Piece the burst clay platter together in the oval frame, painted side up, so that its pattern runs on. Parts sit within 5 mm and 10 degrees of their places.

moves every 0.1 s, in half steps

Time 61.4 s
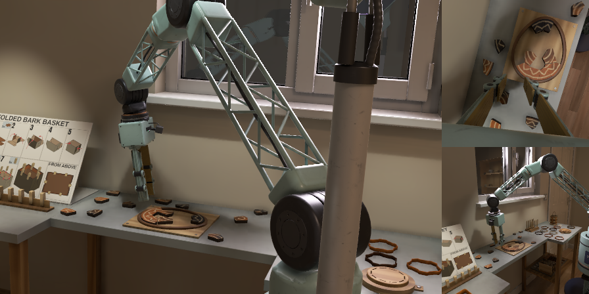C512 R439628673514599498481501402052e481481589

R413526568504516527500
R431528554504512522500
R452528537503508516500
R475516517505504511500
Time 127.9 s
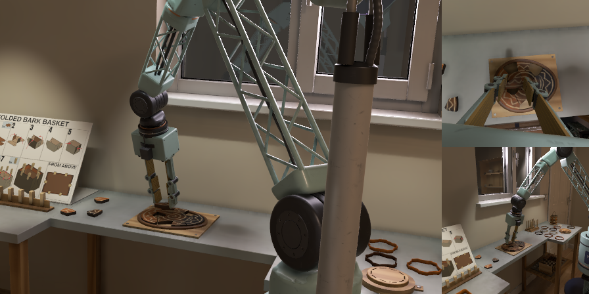C512 R459628651513595527587502451049e491457568

R517518380494484496500
R513520409495488498500
R508518440495492498500
R505512473
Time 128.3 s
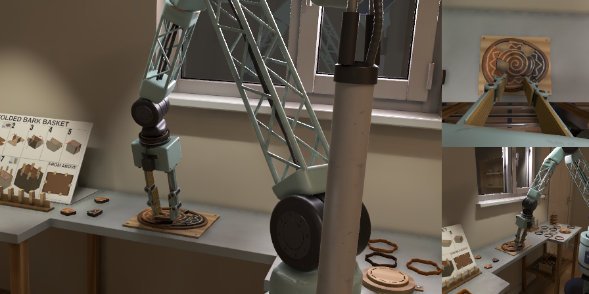C512 R461631634511596527591501459049e491452559

R502506490
hold
R501500502498500501500
hold
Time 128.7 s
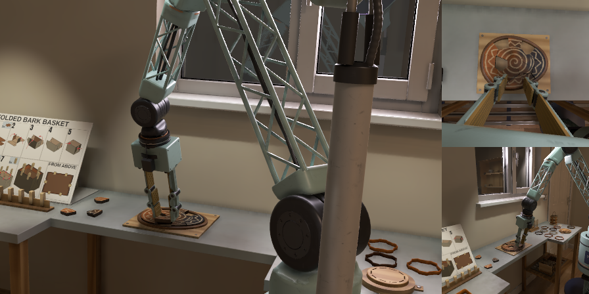C512 R461631633512596525591500459049e491452559

hold
R499506503
R499512503500502500500
R499512503
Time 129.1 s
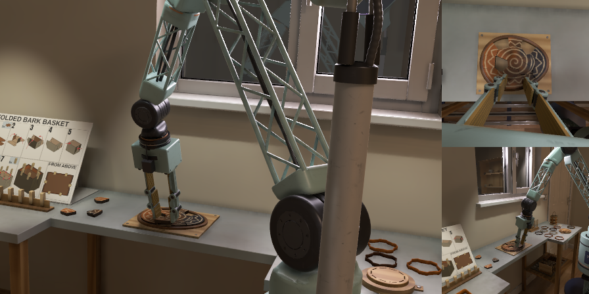C512 R461633634512596525591500458049e491453560

R500508500
R500504500
R500506500
R500504500
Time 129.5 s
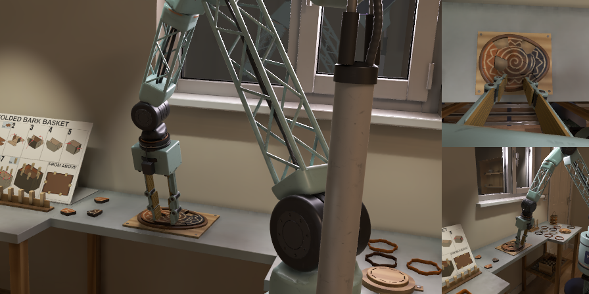C512 R461634634512596525591500458049e490454561

R500502500500500500510
R500500500500500500506
hold
hold
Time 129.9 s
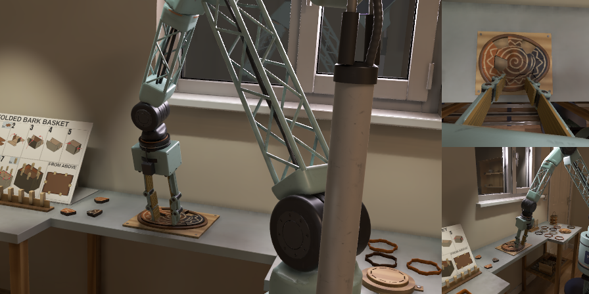C512 R461634634512596525591500458055e490454561

hold
R500492500
R498482501500500500505
R484468503
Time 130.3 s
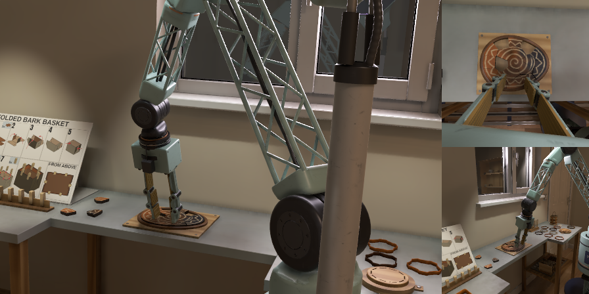C512 R461632634511596525591500458060e491453560

R463462511496498502500
R429468519492496502500
R402480528489494501500
R384492532489492501500
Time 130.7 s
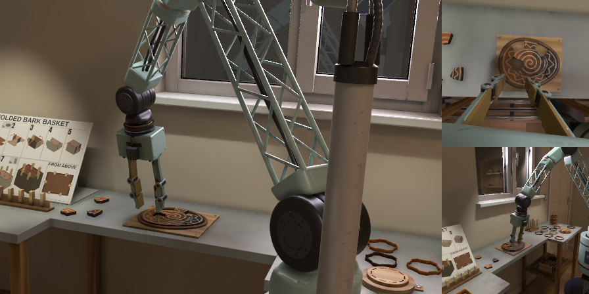C512 R445626638510597520592498461060e488454560

R382494536489492505500
R381498534489492505500
R381502534490490507500
R379510535490490507500
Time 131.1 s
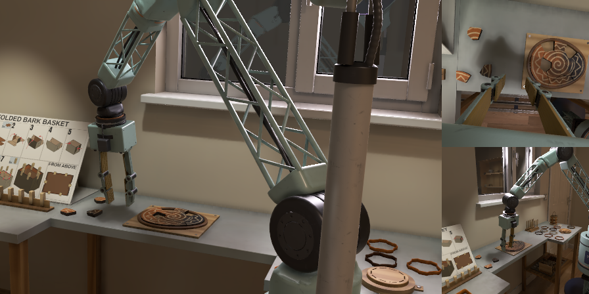C512 R421625646508599512594497466060e476464566

R379514535491492509500
R378520533491492509500
R381522534491490509500
R384528535491490509500
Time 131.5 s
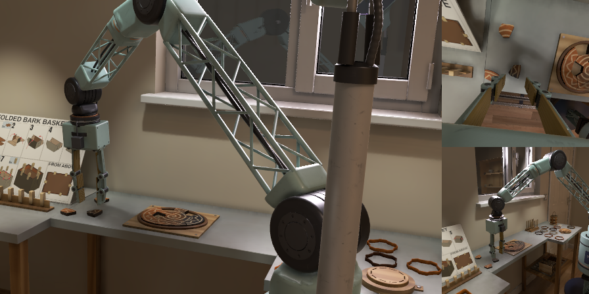C512 R400627652505600505596497471060e464480575

R389532533491492509500
R414530525495494507500
R444526517497496508500
R473514509
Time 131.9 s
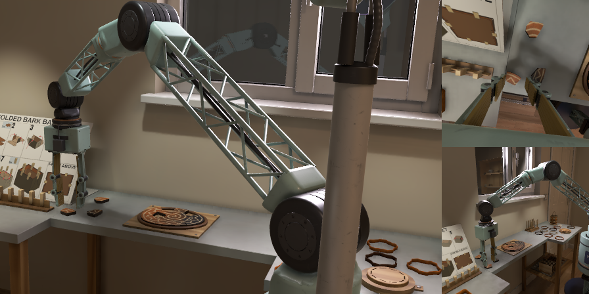C512 R381633657502600499597498476060e453496581

R491506504
hold
hold
hold
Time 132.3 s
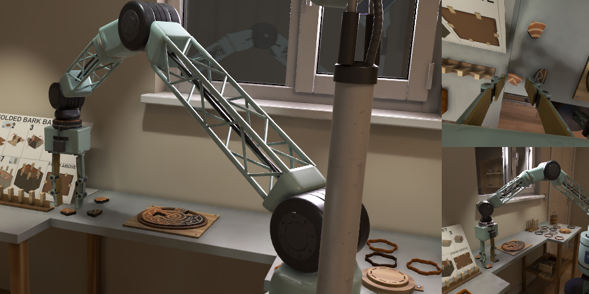C512 R381634657500600500597500476060e454495582

hold
R500510500
R500520500
R500524500
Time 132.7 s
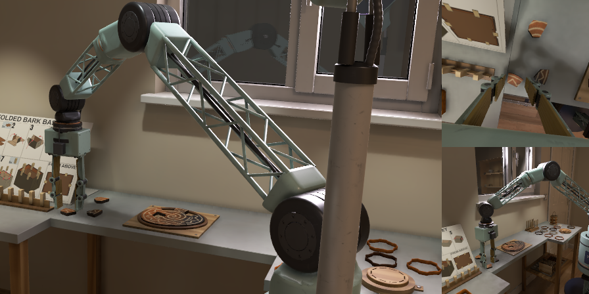C512 R381635657500600500597500476060e453496582

R500518500
R500510500
R500506500500500500483
R500502500
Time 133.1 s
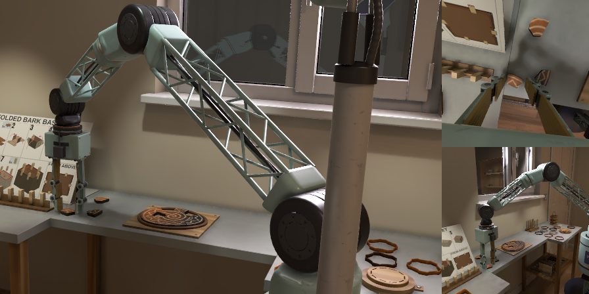C512 R381638657500600500597500476060e453497583

hold
hold
hold
hold
R500498500
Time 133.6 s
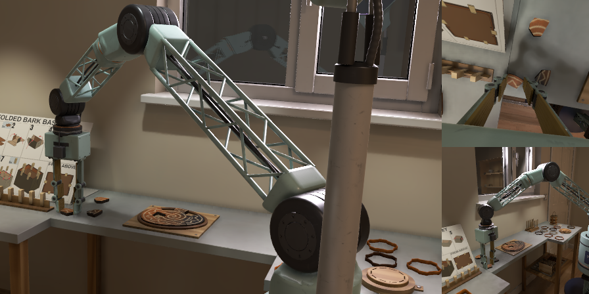C512 R381638657500600500597500476047e453497583

R500490500
R503480501
R519464502500496500500
R543456506500492500500
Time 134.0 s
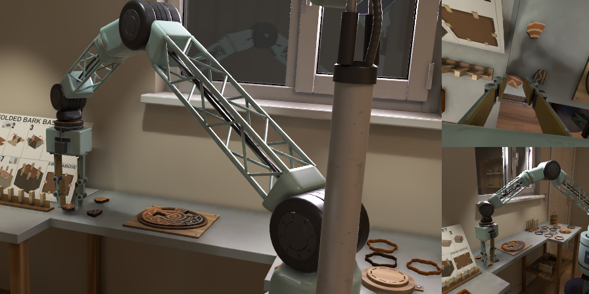C512 R383633657500600500598500478047e454495582

R581460511500484500500
R615472517498476501500
R634484519497472499500
R640486518496472497500
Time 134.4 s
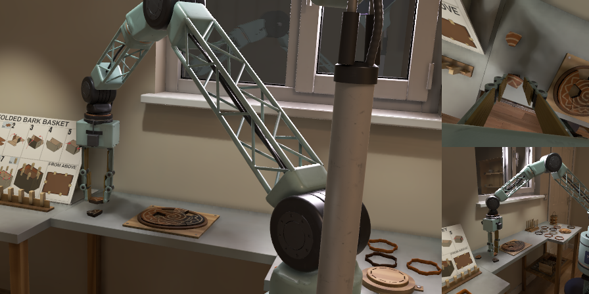C512 R407628661498600501600502495047e468482582

R640492518498472496500
R641498520500472496500
R639504520500472496500
R639510520499472494500
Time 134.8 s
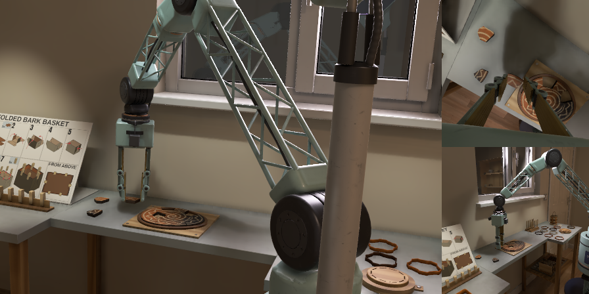C512 R435628664498600501599502515047e485473583

R638514521499472494500
R630516519500474496500
R600516513500480496500
R567514509500486496500
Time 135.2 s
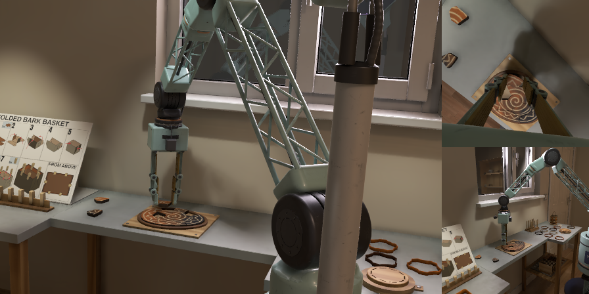C512 R459631667498600500595502531047e498469587

R531510505
hold
hold
hold
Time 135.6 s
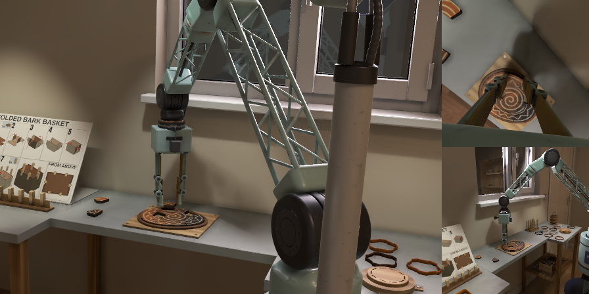C512 R461632668500600500594499533047e499469588

hold
hold
R498506501
R497512499
R498512501
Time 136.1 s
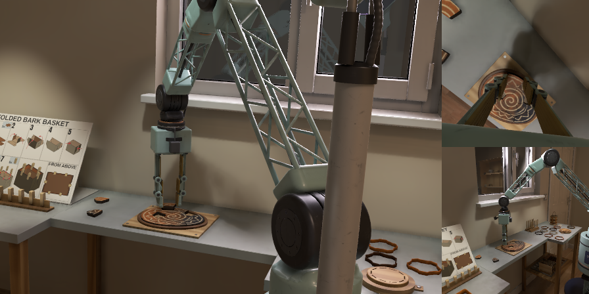C512 R461633668500600500594500533047e499470588

R500506500
R500504500
R500506500
hold
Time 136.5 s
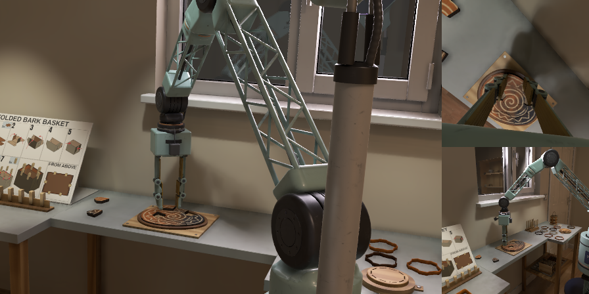C512 R461634668500600500595500533047e498471589

R500502500500500500510
R500500500500500500507
hold
hold
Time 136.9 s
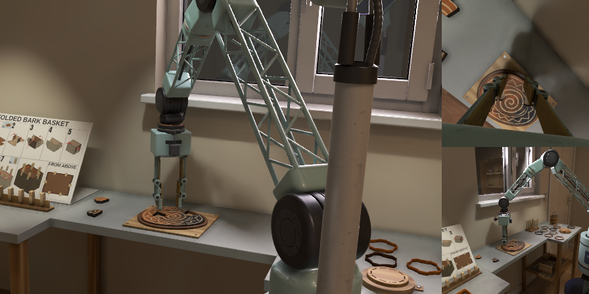C512 R461635668500600500594500533055e498471589

hold
R500492500
R496482502500500500507
R481470507
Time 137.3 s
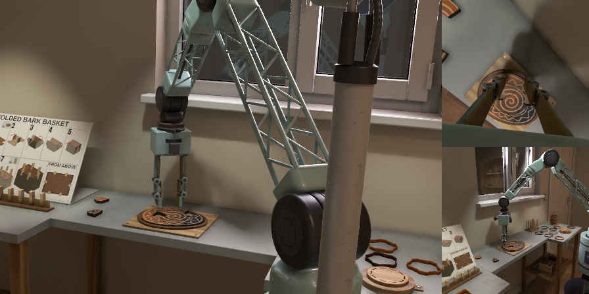C512 R461634668500600500594500533055e499470588

R461466515500496500500
R427472527500492500500
R397484540500490500500
R375498546500490500500
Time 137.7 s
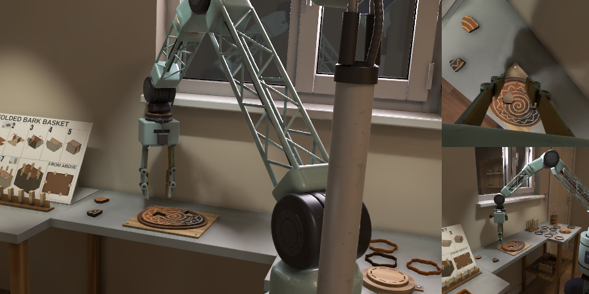C512 R447627673500600500593500537062e492474589

R372504548500488500500
R370510549501488502500
R372518548502488504500
R374524547502488504500
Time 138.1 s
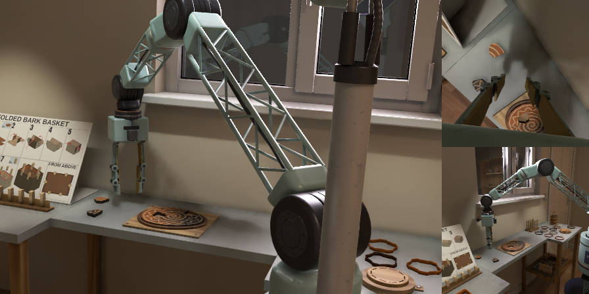C512 R421628683502600499590499544062e477490595

R380528546504488503500
R408528534504490503500
R438524524
R470512512
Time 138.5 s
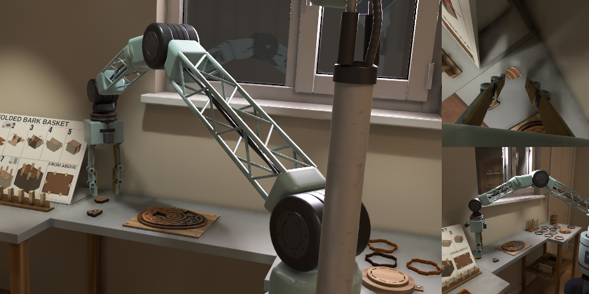C512 R402633690502600499587499550062e465508601

R489506505503498505500
hold
hold
hold
